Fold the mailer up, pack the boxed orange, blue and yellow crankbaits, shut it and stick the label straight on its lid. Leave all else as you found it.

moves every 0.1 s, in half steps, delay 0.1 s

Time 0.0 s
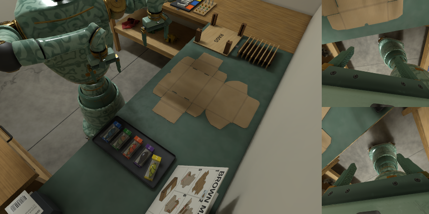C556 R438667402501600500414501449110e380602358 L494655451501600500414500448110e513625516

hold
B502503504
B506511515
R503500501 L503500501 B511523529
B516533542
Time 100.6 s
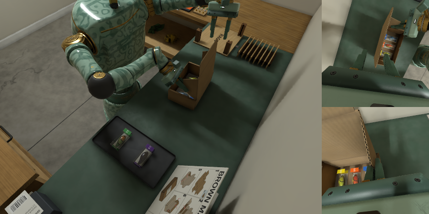C556 R532676387574556462455499411002e450631352 L561626418500593464412517544045e554620494

R490522507484500472500 L465572516520500487500
R494516505491500482500 L455574523516500487500e512532519
L453560526505498488500
L464552523500498487500
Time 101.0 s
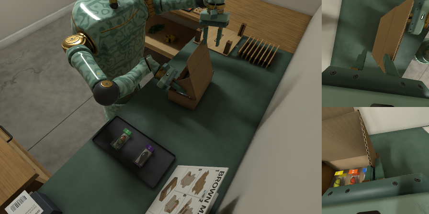C556 R531679388582538457454499411002e451638352 L554639421507596473413520546045e556626498

L476552515499498485500
L493556504498498483500
L505560497497496481500
R501500502501498502500 L511558495496496484500
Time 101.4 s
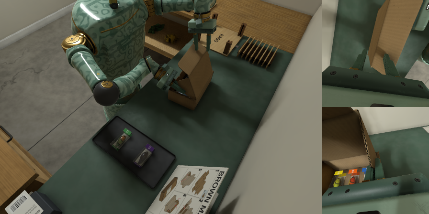C556 R531680388582539457454498411002e452638352 L549650424519594472416531544045e558632501

L512554492498498487500
L513556491500500491500e502550495
L513560491503500496500e501552493
L511542495
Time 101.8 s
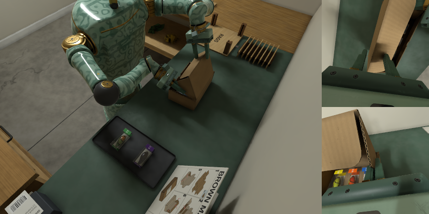C556 R531680388582539457454498411002e452638352 L551661422527592472418537543045e558641500

hold
L502502499499500498500
R498500501
R498500501502498499526
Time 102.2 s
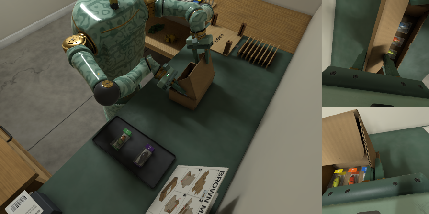C556 R531680388581539457454498411002e452638352 L552665422527592472418537543045e558643500

hold
hold
hold
R493496504501500502500
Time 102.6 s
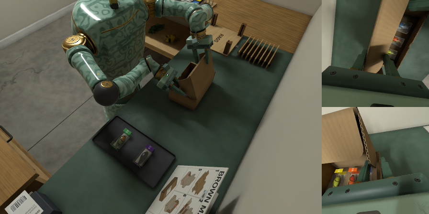C556 R531680388582539458455498411028e451638352 L552665422527592472418537543045e558643500

R461480520506500512500e492472497 L500500500
R430464529515500526500e478446491
R421462495518502531500
R432464454519502533500 L498502501
